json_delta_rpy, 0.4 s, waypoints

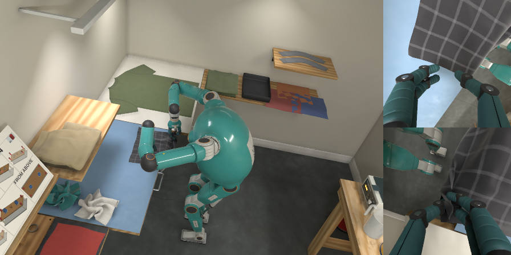R 285 -121 829, -11 0 -99, 93 35 -10, 0, tips 0 -2 145, 12 7 147, -12 1 147. L 416 140 873, -1 -1 -100, -91 -40 1, 28, tips 0 23 145, 12 -23 147, -12 -22 147. Base. Camera 124 1560 2351, 3 -77 -64, -98 -14 13

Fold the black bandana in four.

{"right": {"position": {"x": 0.1, "y": 0.0, "z": -0.1}, "thumb": {"thumb_x": 0.0, "thumb_y": 22.1, "thumb_z": -13.5}, "index": {"index_x": 0.0, "index_y": -18.7, "index_z": -9.3}, "middle": {"middle_x": 0.0, "middle_y": -17.4, "middle_z": -10.0}}, "left": {"position": {"x": 58.9, "y": -7.4, "z": -19.9}, "rotation": {"roll": 0.0, "pitch": -0.6, "yaw": 12.7}, "thumb": {"thumb_x": 0.0, "thumb_y": 0.4, "thumb_z": 0.0}, "middle": {"middle_x": 0.0, "middle_y": -0.1, "middle_z": 0.0}}}
